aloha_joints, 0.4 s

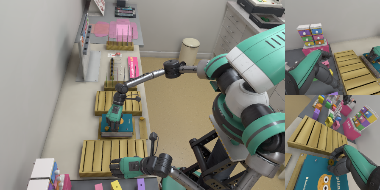R joints 60 45 -63 75 93 -59 -47, 562 -192 36, -1 0 -100, 44 90 -1, 19, tips 15 31 125, 24 65 126, 6 65 125, -10 40 66, -21 39 60. L joints 31 24 -14 107 44 -77 37, 548 114 170, 0 -56 -83, -100 0 -1, 96, tips 15 12 123, 21 -106 124, 4 -106 125, -13 -107 122, -28 -104 102. Torso joints 301. Base. Camera 639 632 1001, -18 -73 -65, -98 16 9
[0.537, 0.418, -0.239, 1.874, 0.769, -1.352, 0.650, 1.00, 0.015, 0.012, 0.123, 0.021, -0.106, 0.124, 0.004, -0.106, 0.125, -0.013, -0.107, 0.122, -0.028, -0.104, 0.102, 1.051, 0.784, -1.100, 1.314, 1.629, -1.022, -0.812, 0.20, 0.015, 0.031, 0.125, 0.024, 0.065, 0.126, 0.006, 0.065, 0.125, -0.010, 0.040, 0.066, -0.021, 0.039, 0.060, 0.301, 0.000, 0.000, 0.000]

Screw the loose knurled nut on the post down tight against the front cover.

[0.535, 0.418, -0.238, 1.873, 0.769, -1.350, 0.649, 1.00, 0.015, 0.012, 0.123, 0.021, -0.106, 0.124, 0.004, -0.106, 0.125, -0.013, -0.107, 0.122, -0.028, -0.104, 0.102, 0.936, 0.871, -1.075, 1.640, 0.945, -0.913, 0.325, 0.01, 0.018, 0.052, 0.116, 0.022, 0.051, 0.121, 0.005, 0.054, 0.121, -0.010, 0.040, 0.062, -0.020, 0.039, 0.056, 0.301, 0.000, 0.000, 0.000]
